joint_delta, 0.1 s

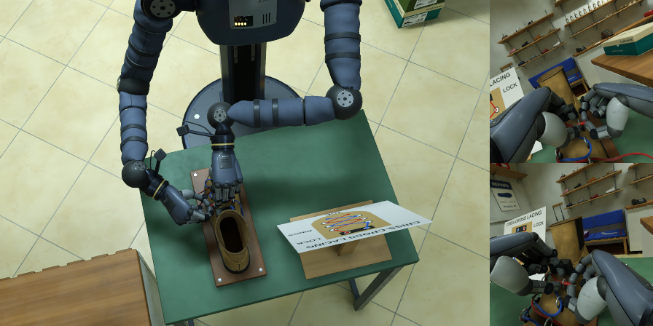R joints 10 23 1 94 86 -58 -5, 550 -170 87, 4 86 -51, 95 12 28, 0, tips 17 37 106, 19 53 108, 7 44 65, -10 42 58, -22 41 52. L joints 70 -2 -97 93 5 -90 109, 538 -157 113, 44 -19 -87, -90 -11 -43, 2, tips 15 -35 124, 16 -60 125, 6 -44 73, -10 -40 65, -21 -39 59. Torso joints 702. Base. Camera 1085 -153 1589, -40 5 -92, 14 99 -1

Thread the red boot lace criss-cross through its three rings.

R502502505484511495484500t501502499i501497498m500500500r500500500l500500500 L489508525525493482479502t500502500i500500501m500500502r500499501l501500500 T501 B500500500
